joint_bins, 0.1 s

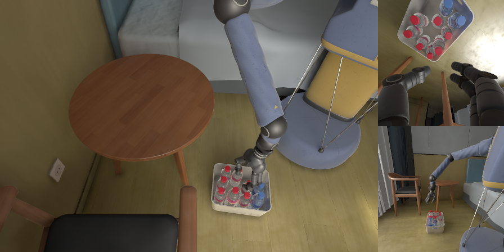R joints 88 21 -131 95 -48 -20 94, 769 -118 369, 24 -6 -97, 35 94 3, 46, tips 0 -35 176, 15 33 178, -15 33 178. Torso joints 443. Camera 1286 -2 1363, -46 -40 -79, -66 75 1

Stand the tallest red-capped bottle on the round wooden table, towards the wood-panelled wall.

119 131 135 123 127 123 120 80 128 128 128 128 128 128 128 128 128 129
